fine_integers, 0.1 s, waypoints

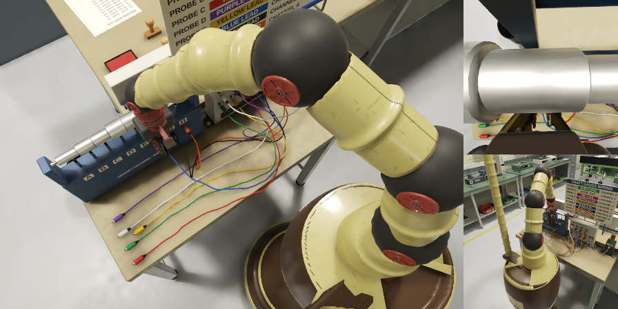R 584 262 125, 4 1 -100, 2 -100 -1, 12. Camera 146 345 986, 32 -25 -92, -58 -81 2
58365,26171,12498,-31338,-314,-705,1249

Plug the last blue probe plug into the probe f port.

58131,26169,12589,-31391,-343,-615,1925
